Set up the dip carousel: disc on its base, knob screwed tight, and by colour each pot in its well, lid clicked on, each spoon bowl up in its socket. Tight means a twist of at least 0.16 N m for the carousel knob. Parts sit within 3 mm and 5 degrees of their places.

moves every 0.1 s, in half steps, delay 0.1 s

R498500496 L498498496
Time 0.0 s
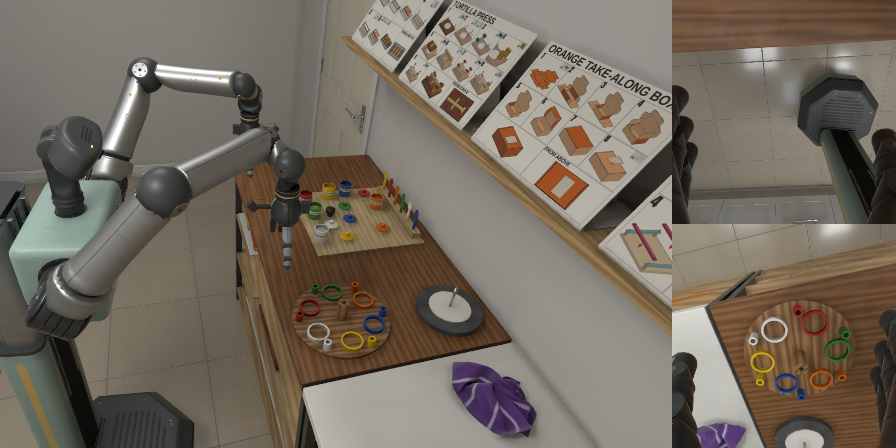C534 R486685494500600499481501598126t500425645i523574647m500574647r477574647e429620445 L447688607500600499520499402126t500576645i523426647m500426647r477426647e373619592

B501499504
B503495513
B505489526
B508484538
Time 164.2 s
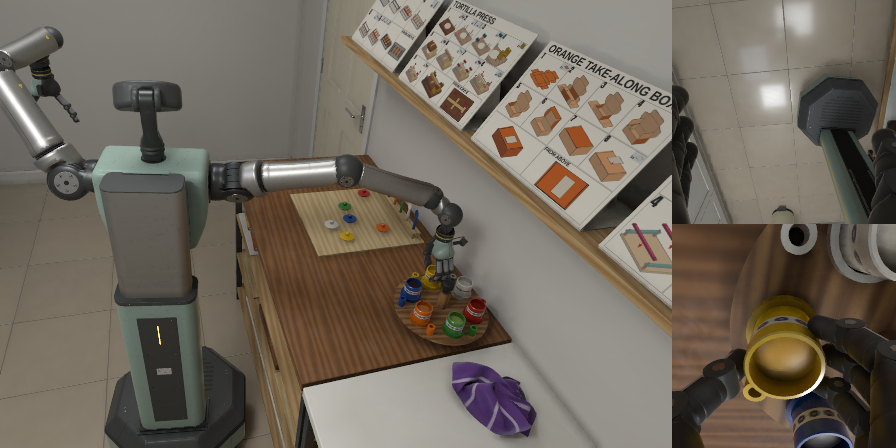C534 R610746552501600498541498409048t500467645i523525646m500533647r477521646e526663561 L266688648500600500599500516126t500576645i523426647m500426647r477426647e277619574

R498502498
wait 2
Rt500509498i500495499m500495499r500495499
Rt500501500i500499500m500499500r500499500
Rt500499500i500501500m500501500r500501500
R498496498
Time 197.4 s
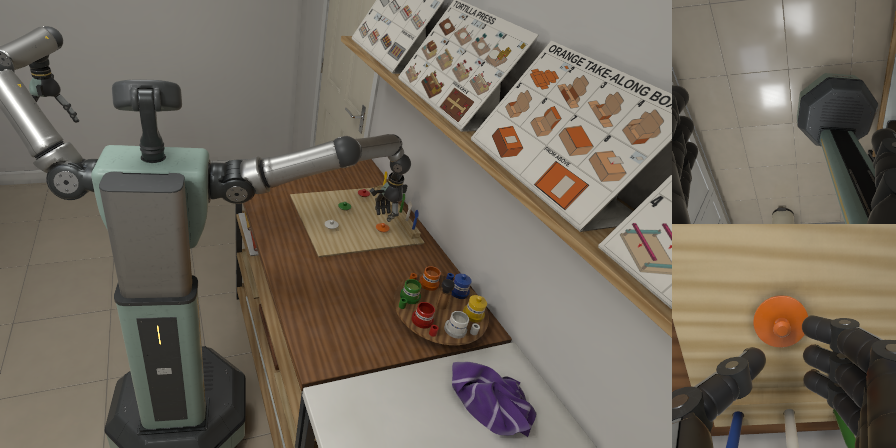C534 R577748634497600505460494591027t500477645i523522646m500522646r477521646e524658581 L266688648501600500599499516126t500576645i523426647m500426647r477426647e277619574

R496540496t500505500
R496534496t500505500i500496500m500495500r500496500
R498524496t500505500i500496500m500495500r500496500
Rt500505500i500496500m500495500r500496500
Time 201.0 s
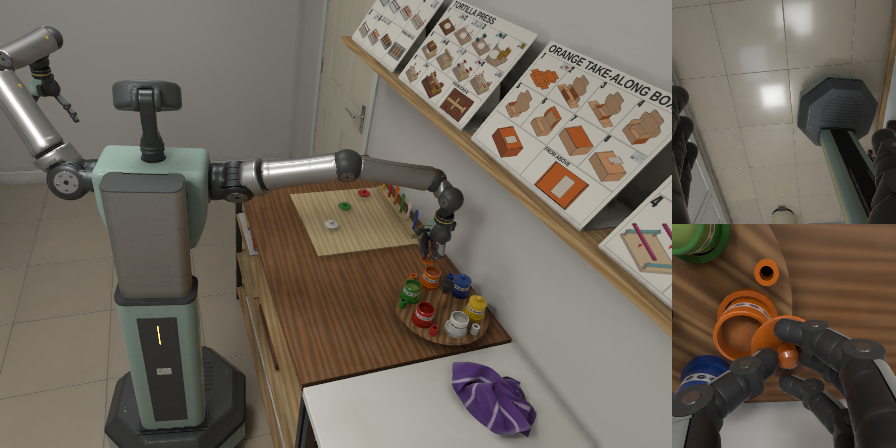C534 R607734557497600506460493591012t500487644i523503645m500517647r477501645e526661564 L266688648501600500599499516126t500576645i523426647m500426647r477426647e277619574

R508496475
hold
hold
R498496498
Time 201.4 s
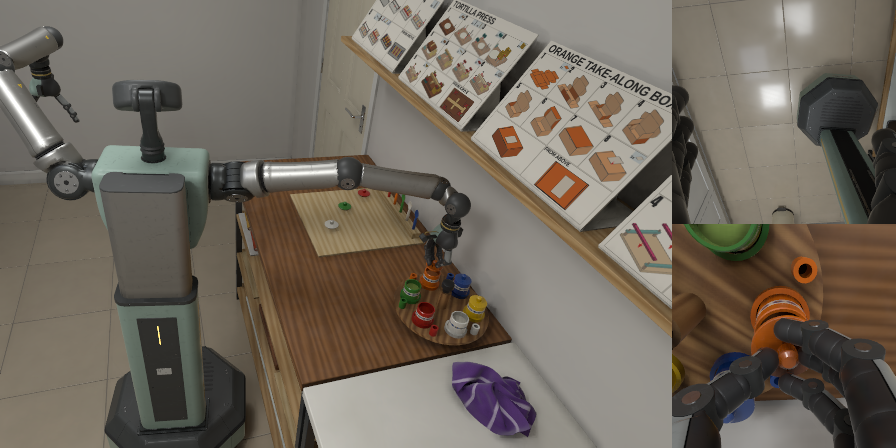C534 R609733551497600505460494591012t500487644i523503645m500517647r477501645e527666563 L266688648501600500599499516126t500576645i523426647m500426647r477426647e277619574

hold
hold
R499510494504500502500t500505499m500490497
R501522492509500505500
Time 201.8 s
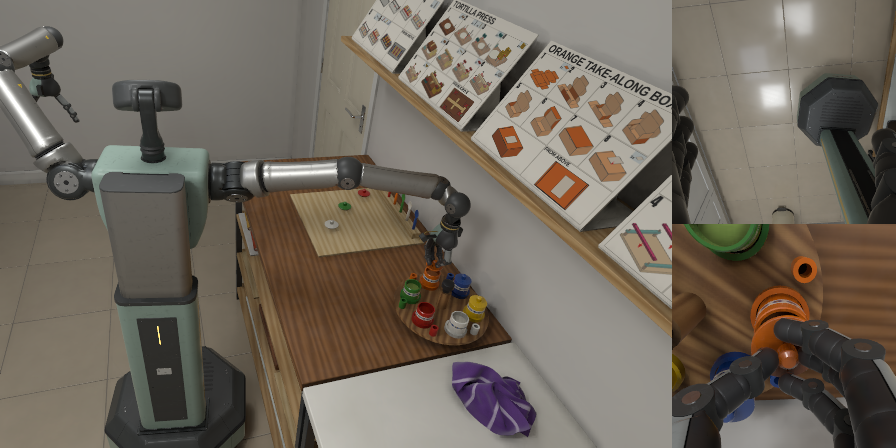C534 R609733551497600506460494591012t500487644i523503645m500517647r477501645e527666563 L266688648500600500599500516126t500576645i523426647m500426647r477426647e277619574

R501524494
R500518498
R498512498t500507498i500499500r500499500
R496510498
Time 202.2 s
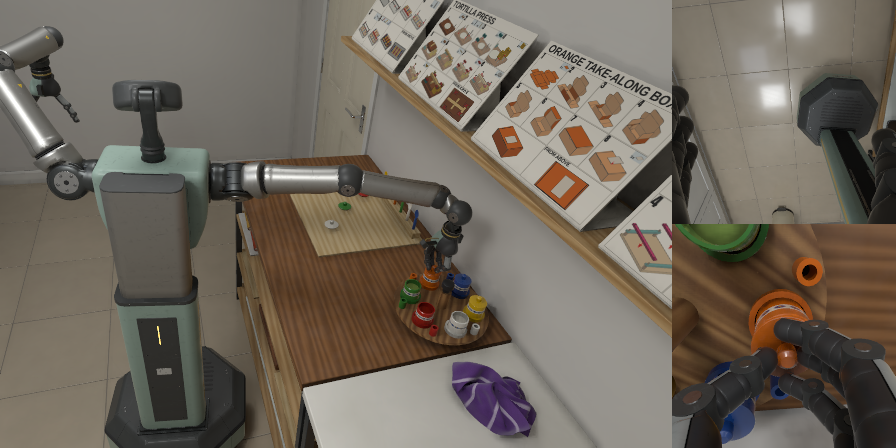C534 R610739551494599509460489591012t500487645i523503645m500517647r477501645e528670561 L266687648500600500599500516126t500576645i523426647m500426647r477426647e277619574

R498510498
R498514498i500499500m500488496
R498516498
R498518500
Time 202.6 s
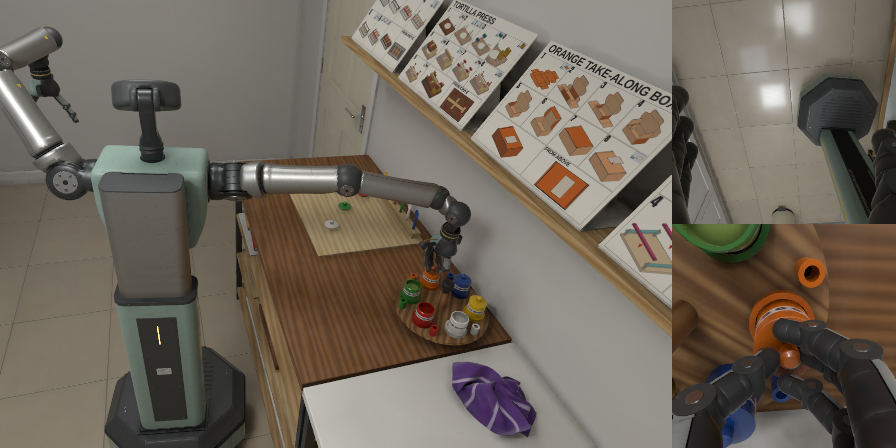C534 R610739550496600509460490591012t500489644i523502645m500518647r477501645e528671561 L265688648501600500599499516126t500576645i523426647m500426647r477426647e277619574

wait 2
R498510502
R498504502
R498496500
R498492500
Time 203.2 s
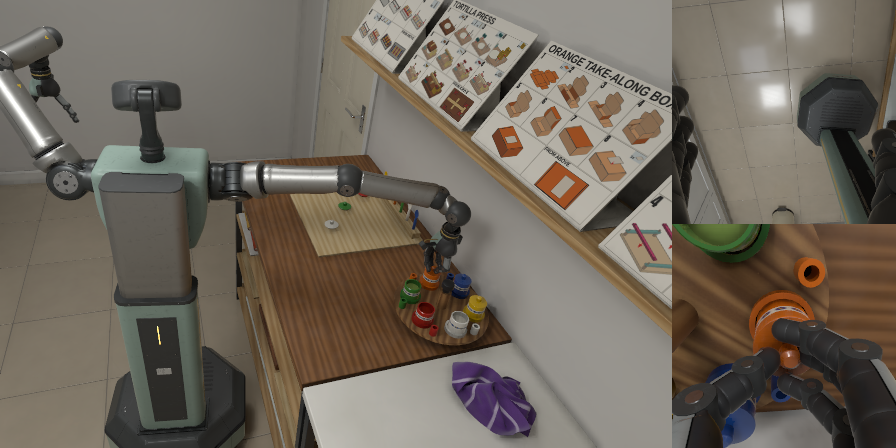C534 R610739550495600509460490591012t500488644i523501645m500518647r477501645e528671561 L266688648501600500599499516126t500576645i523426647m500426647r477426647e277619574

R498492498
hold
hold
hold
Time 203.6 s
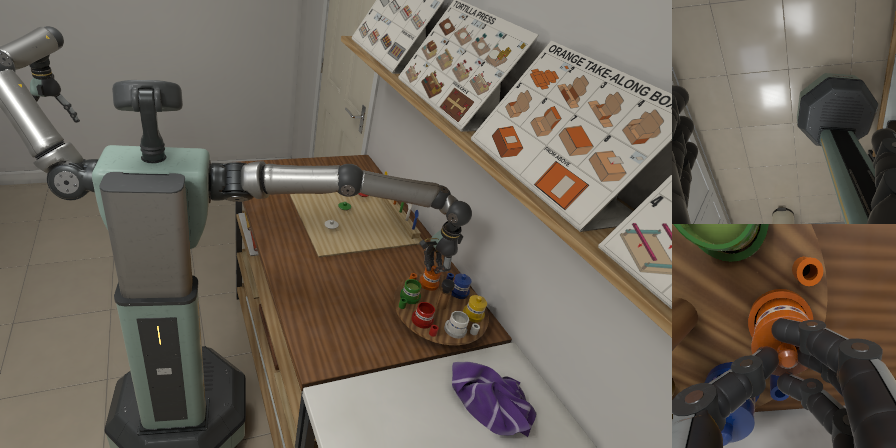C534 R610739551495599509460490591012t500487645i523501645m500517647r477501645e528670561 L266688648500600500599500516126t500576645i523426647m500426647r477426647e277619574

hold
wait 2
R496498498t500505498i500499500m500491497r500499500
R496500498t500502499m500497499
R496500496t500499500i500501500m500501500r500501500
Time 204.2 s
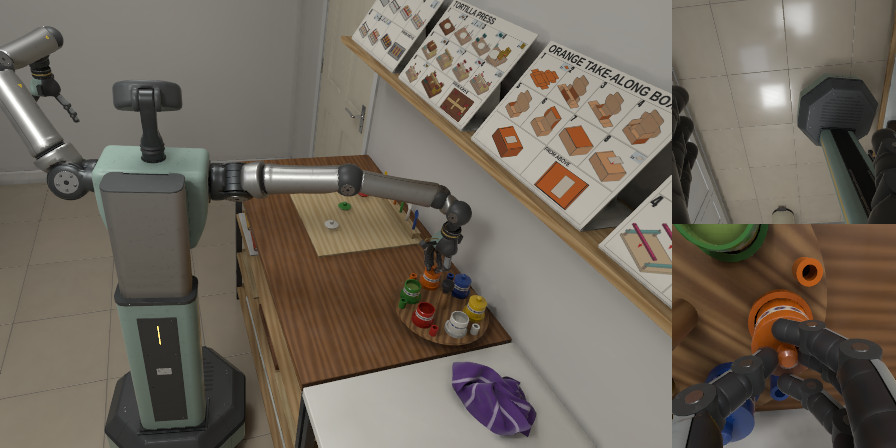C534 R610739551495599509460490591012t500487645i523501645m500517647r477500645e528670561 L266688648500600500599500516126t500576645i523426647m500426647r477426647e277619574

hold
Rt500499500i500502500r500502500
R500496498t500499500i500502500m500500499r500502500
R498490498t500497500i500504500m500502499r500504500
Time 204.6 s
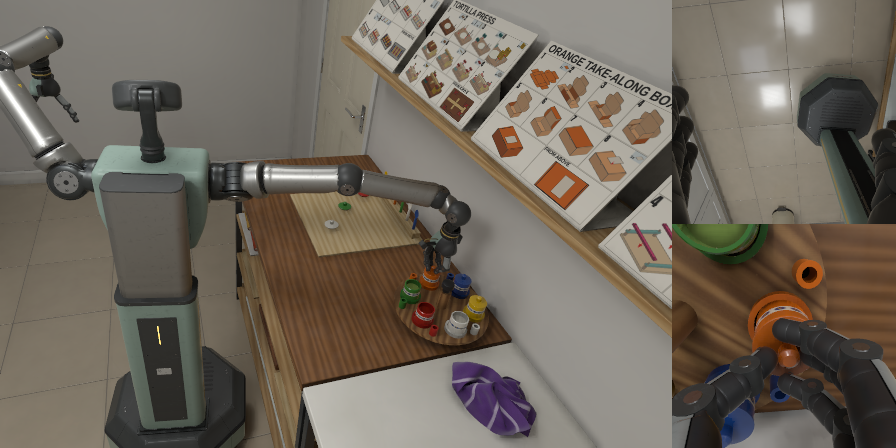C534 R609739551495599509460490591015t500486645i523502645m500519648r477501645e528670561 L266688648501600500599499516126t500576645i523426647m500426647r477426647e277619574

R498474498t500494500i500510501m500506499r500510501
R496458498t500491500i500516502m500509500r500517502
R489458509t500491500i500516502r500516502
R480468526t500495500i500511501m500503500r500511501
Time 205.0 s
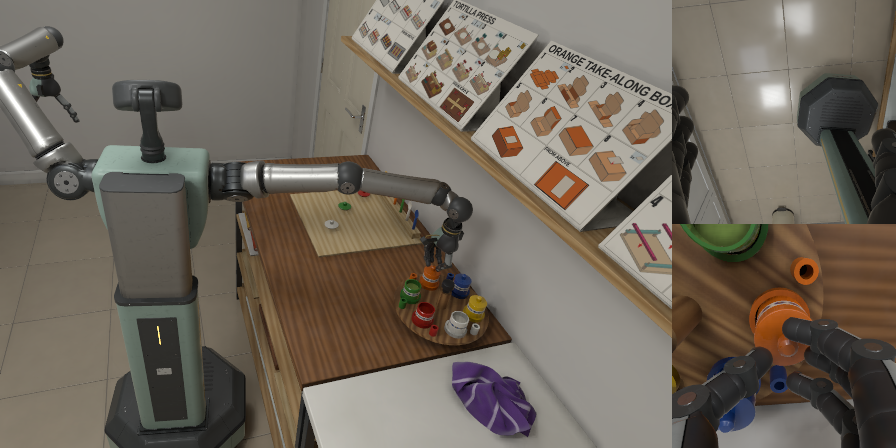C534 R609734551495599509460490591025t500481645i523511646m500524647r477511646e528668561 L266688648500600500599500516126t500576645i523426647m500426647r477426647e277619574

R468478549m500499500r500506500
R454482571i500502500m500497500r500502500
R445486583t500501500m500496500
R442490588
